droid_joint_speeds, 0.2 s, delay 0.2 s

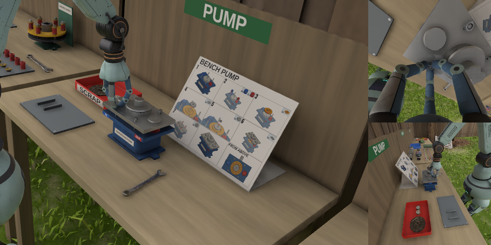R joints 2 11 121 -5 37 82, 399 -32 142, 6 -6 -100, 16 -98 7, 9, tips 0 -11 146, 12 7 147, -11 7 146. Torso joints 287. Base. Camera -324 -1022 758, 64 60 -48, 73 -68 12

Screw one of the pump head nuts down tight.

[-0.01, 0.00, 0.00, -0.03, 0.00, 2.07, 1.00, 0.000, 0.000, 0.000, -0.006, 0.009, 0.003, 0.000, 0.000, 0.000, 0.000, 0.000, 0.000, 0.00]
